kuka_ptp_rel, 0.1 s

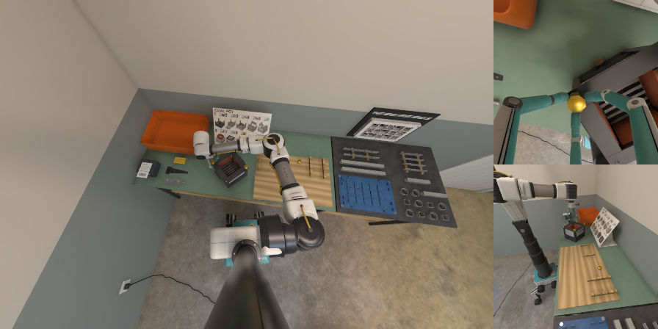R joints 82 -2 -99 88 82 -82 -151, 493 197 953, 0 0 -100, -47 -89 0, 28, tips 0 -20 200, 18 11 200, -18 10 200. Torso joints 473. Base. Camera 37 -6 1974, 39 -2 -92, -7 -100 0

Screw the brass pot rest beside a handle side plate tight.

GRIP(12.8)
